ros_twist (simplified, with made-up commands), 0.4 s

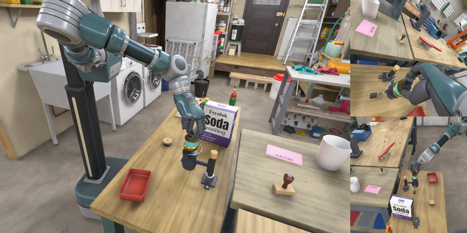R 537 -370 193, 0 1 -100, 68 -73 -1, 21, tips 15 29 124, 25 65 125, 7 66 125, -10 40 59, -21 39 54. Camera 539 -923 558, -10 87 -49, 99 14 5

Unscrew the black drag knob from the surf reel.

twist: {linear: {x: 0.000, y: -0.003, z: 0.000}, angular: {x: -0.01, y: -0.02, z: 0.91}}
gripper: {position: 0.006}
thumb: {thumb_x: 0.000, thumb_y: 0.000, thumb_z: 0.000}
index: {index_x: 0.000, index_y: 0.000, index_z: 0.000}
middle: {middle_x: 0.000, middle_y: 0.000, middle_z: 0.000}
ring: {ring_x: 0.000, ring_y: 0.002, ring_z: -0.004}
little: {little_x: -0.002, little_y: 0.005, little_z: -0.007}
